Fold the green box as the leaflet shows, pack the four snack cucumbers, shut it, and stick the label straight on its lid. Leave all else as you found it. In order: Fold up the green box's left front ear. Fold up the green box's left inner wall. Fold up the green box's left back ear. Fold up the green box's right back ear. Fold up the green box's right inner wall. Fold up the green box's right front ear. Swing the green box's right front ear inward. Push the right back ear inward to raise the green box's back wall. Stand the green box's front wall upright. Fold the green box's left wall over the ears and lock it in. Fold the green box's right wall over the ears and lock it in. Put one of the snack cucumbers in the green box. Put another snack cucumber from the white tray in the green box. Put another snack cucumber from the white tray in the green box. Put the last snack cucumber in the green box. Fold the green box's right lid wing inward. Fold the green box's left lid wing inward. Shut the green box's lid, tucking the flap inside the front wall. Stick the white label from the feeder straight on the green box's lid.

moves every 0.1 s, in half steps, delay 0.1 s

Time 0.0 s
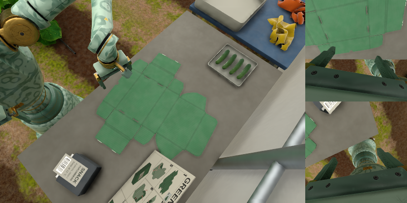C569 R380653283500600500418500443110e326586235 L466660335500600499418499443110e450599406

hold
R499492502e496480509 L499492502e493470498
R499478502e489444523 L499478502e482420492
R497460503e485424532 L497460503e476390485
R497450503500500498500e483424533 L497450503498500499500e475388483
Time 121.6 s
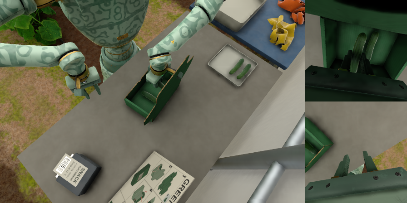C569 R441671323507598484409500458038e369591323 L506689342500600500442500419024e554603388

L501572498498498500500
L502552501
L503530503
hold
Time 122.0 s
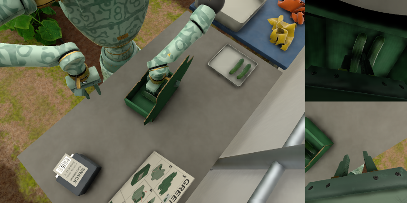C569 R441671323507598484409500458038e369591323 L506701342499600500443499418024e552611387

hold
hold
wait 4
L500498500500500500510
hold
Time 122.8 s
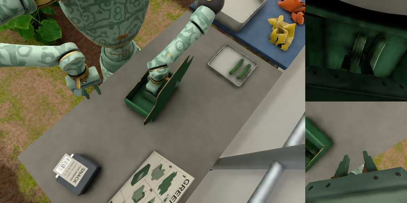C569 R441671323507598484409500458038e369591323 L507701342499600500443499418024e552612387

hold
hold
L501476504
L501434506
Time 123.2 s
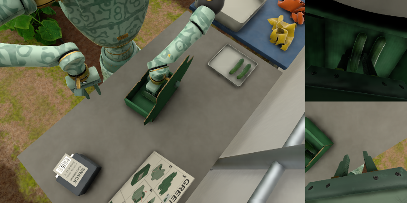C569 R441671323507598484409500458038e369591323 L507699342499600500443499418034e553611387

L505406513
L512400522500502500500
L524420539500510500500
L542452562502524500500
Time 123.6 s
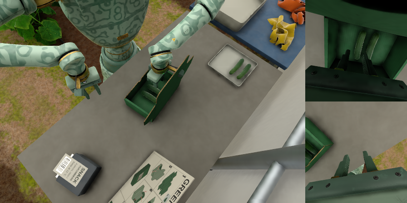C569 R441671323507598484409500458038e369591323 L509681345500600499441499419034e557599390

L552474576502534500500
L555480579502536500500
L554482575502536500500
L553486571502538500500
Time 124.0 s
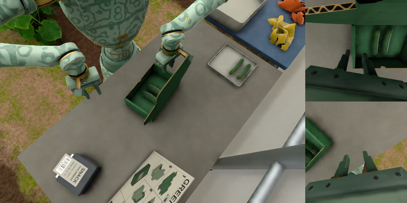C569 R441671323507598484409500458038e369591323 L521675363500600499421499438034e572594408

L550490560502538500500
L547496548502536500500
L545500542502536500500
L545502540502538500500
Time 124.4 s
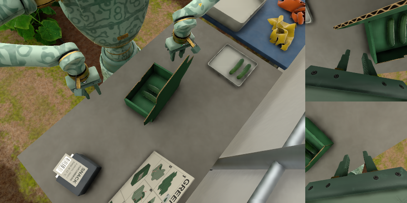C569 R441671323507598484409500458038e369591323 L531673374499600499407499463034e581595423

L546500538502538500500
L549500533502536500500
L560500526500536500500
L569502520500536498500
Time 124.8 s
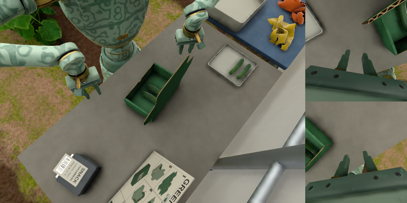C569 R441671323507598484409500458038e369591323 L543674381499600499400498490034e585598438

L580502513501536498500
L589502503502536500500
L596502497500536500500
L601502492500534498500
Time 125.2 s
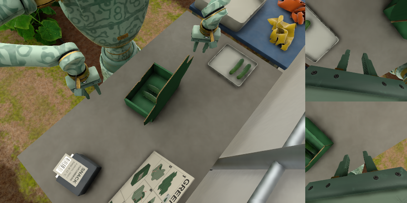C569 R441671323507598484409500458038e369591323 L559674383499600499401499515034e586600447

L602502489500534498500e500502516
L602504487500534498500
L602504487500532498500
L602504487500532498500
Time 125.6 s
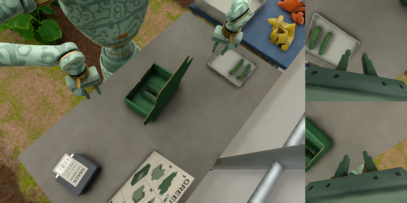C569 R441671323507598484409500458038e370590323 L582675381499600499408499539034e586602451

L598514486500532498500
L589536486500530498500
L585552487500528498500
L583558488500526498500
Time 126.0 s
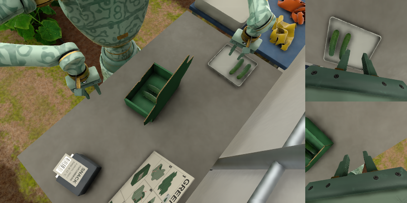C569 R441671323507598484409500458038e370590323 L603681378499600500420499559034e586605447

L563548489500520498500
L527522493
hold
hold
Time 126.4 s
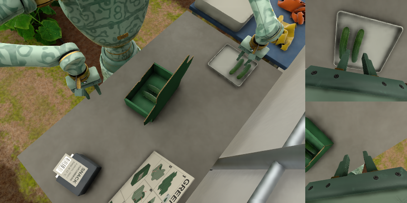C569 R441671323507598484409500458038e370590323 L614688377499600500427499568034e585611439

hold
hold
hold
L498500499
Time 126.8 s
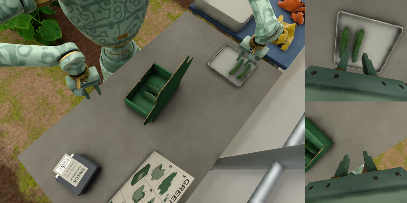C569 R441671323507598484409500458038e370590323 L614689377499600500427500568034e585611440

hold
hold
hold
L500526502
L501554504
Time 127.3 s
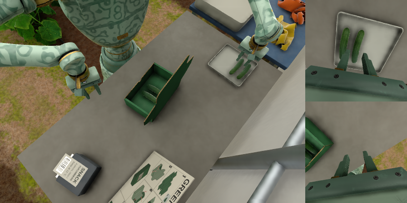C569 R441671323507598484409500458038e370590323 L614689376499600499427500568034e585612439

L500562502e496524484
L500552500e496518484
L500528500
hold
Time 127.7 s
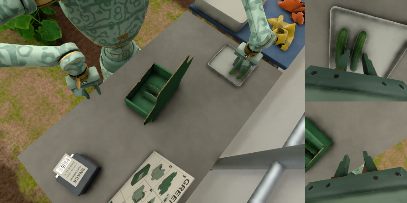C569 R441671323507598484409500458038e369591323 L614701377499600500427500568034e584616436

L499500502
hold
hold
hold
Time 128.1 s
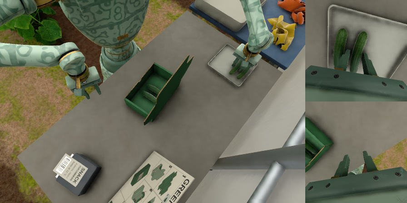C569 R441671323507598484409500458038e369591323 L614702377499600500427500568034e584617436

L500496502
hold
hold
hold
L500500500500500500496
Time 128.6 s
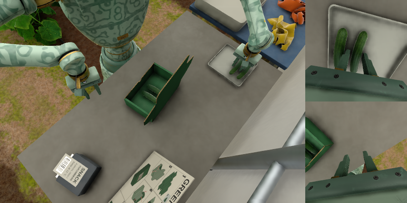C569 R441671323507598484409500458038e369591323 L614702377499600500427500568034e584617436

hold
L498498500500500500496
hold
L500498502500500500496
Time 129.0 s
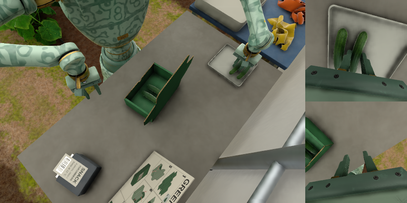C569 R441671323507598484409500458038e369591323 L614702377499600500427500568026e584617436

L500500502
L500500500500500500496
hold
L498500500500500500496
L499500502500500500505
L500500502
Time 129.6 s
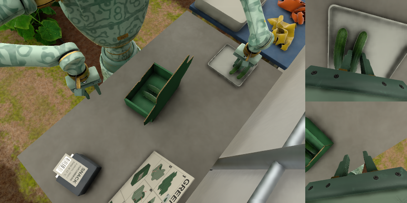C569 R441671323507598484409500458038e369591323 L614702377499600500427500568023e584617436

hold
L498482500
L492452502500498500500
L478426503498492500500
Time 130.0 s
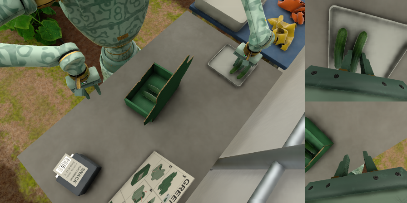C569 R441671323507598484409500458038e369591323 L614699377499600500427500568023e584616437

L458414506500486500500
L436424508500480500500
L418448510500474502500
L408468512500472502500
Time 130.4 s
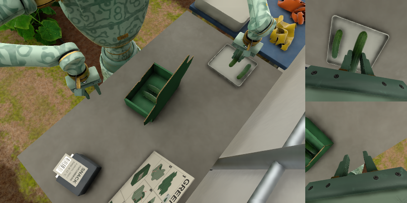C569 R441671323507598484409500458038e369591323 L601682378500600499417501556023e586607447

L400480512500470502500e501480520
L394486514500466502500
L394486514500466502500
L396486513500468502500
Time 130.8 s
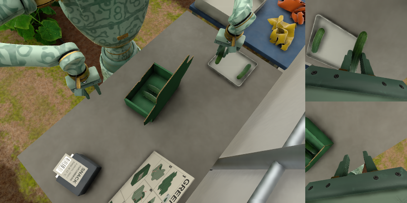C569 R441671323507598484409500458038e369591323 L581678381500600499407501538023e586604451

L394486512500466502500
L395486509500466502500
L396488505500466502500
L401490498500464502500e493478446
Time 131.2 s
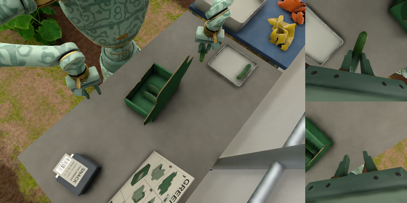C569 R441671323507598484409500458038e370591323 L556675383500600499401500510023e586601446

L407492490500462502500
L417494479500462502500
L427498471500464502500
L437498462499464502500
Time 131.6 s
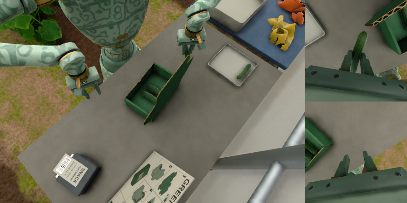C569 R441671323507598484409500458038e370590323 L538674378500600500402500482023e583596430

L444500456498464500500
L447502453498464500500
L447502453498464500500
L446504447499466502500
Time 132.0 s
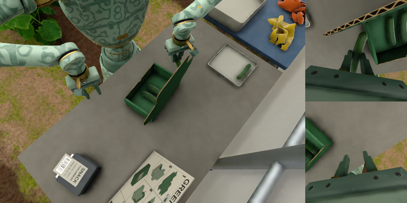C569 R441671323507598484409500458038e370590323 L526675368500600499410500455023e576594414

L445506435500472502500
L441508426500476500500
L439508420498478500500
L439508418498478500500
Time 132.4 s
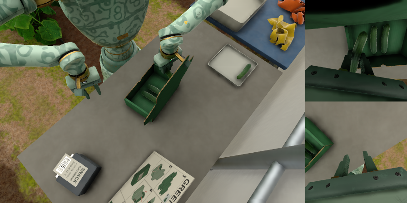C569 R441671323507598484409500458038e370590323 L513677352499600500421500438023e564595397

L438508416498478500500
L438508416498480500500
L440508416498480500500
L446524425498478500500
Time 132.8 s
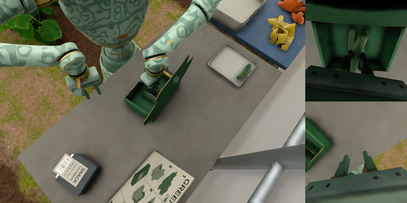C569 R441671323507598484409500458038e370590323 L502679336499600501431500428023e551597386

L456552437496478499500
L473572457496482499500
L488582478
L501574494
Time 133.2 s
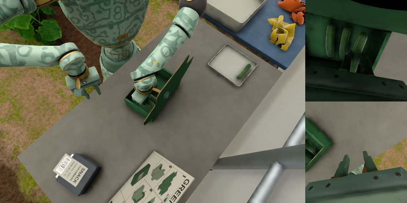C569 R441671323507598484409500458038e370590323 L493691324499600500443499418023e535607378

L504554499
L504530501
L502512501500500500500
hold
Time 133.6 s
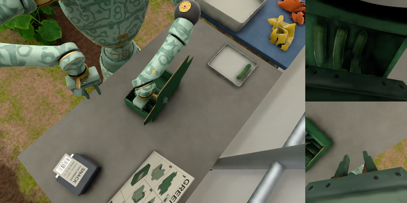C569 R441671323507598484409500458038e370590323 L493701323499600499443499418023e532617378

hold
L500498502500500500511
hold
hold
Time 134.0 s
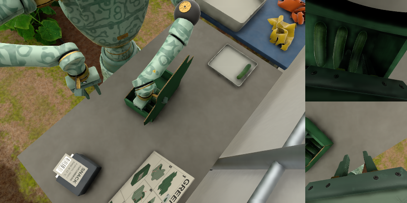C569 R441671323507598484409500458038e370590323 L493701323499600499443499418034e532616378

hold
L500492502
L501456506
L505416511
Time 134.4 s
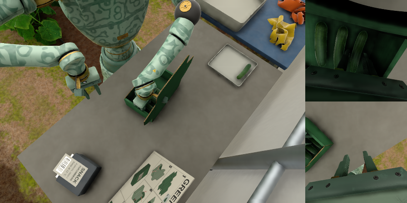C569 R441671323507598484409500458038e370591323 L493700323499600499443499418034e532616378

L514400523e542420510
L526408539500502500500
L542438560502510500500
L555470579502518500500
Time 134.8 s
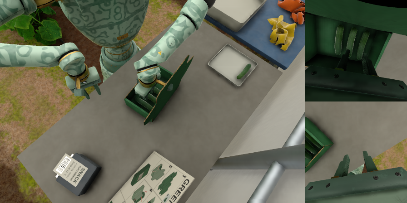C569 R441671323507598484409500458038e369591323 L499679332499600499440499420034e545598383

L563484588502524500500
L563486588502524500500
L561486588502524500500
L561486590502524501500
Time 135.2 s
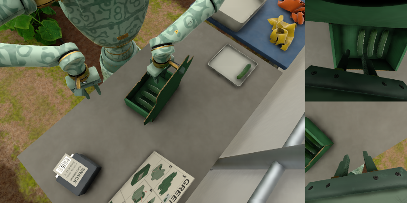C569 R441671323507598484409500458038e369591323 L512676351500600498427499432034e563594396

L563486589502524500500
L560488586502526500500
L554492569502530500500
L550496554502534500500
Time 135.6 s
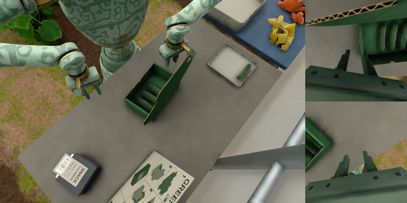C569 R441671323507598484409500458038e369591323 L524674367499600498416498446034e574592410

L546498544502536500500
L545500540502536500500
L546500538501538498500
L548500536501538498500
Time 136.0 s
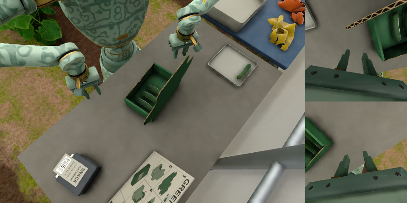C569 R441671323507598484409500458038e369591323 L534673376499600499404499471034e581594425

L556500527502536500500
L569502520500536500500
L580502509500536500500
L591502500502536500500
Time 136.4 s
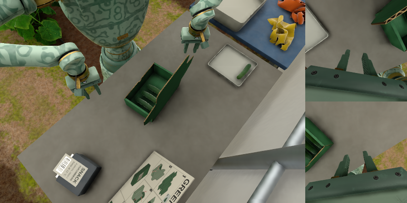C569 R441671323507598484409500458038e369591323 L548674382499600499400499498034e585598439

L599502492501534498500
L601502485500534498500
L602502481500532498500
L604502479500530498500
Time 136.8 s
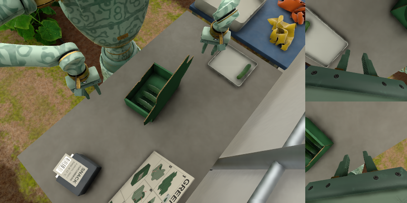C569 R441671323507598484409500458038e369591323 L573674379499600499404499527034e586601448

L603502477500530500500
L601502477500530498500
L601504477500530498500
L600508478500530498500
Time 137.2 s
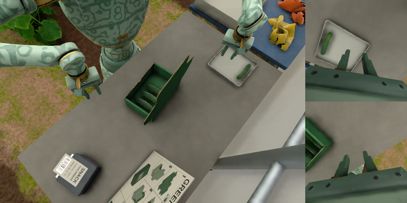C569 R441671323507598484409500458038e369591323 L592675375499600500411499546034e586603446

L595526477500528498500
L589546478500526498500e489528445
L587556478498524499500e483536432
L580552480497522497500
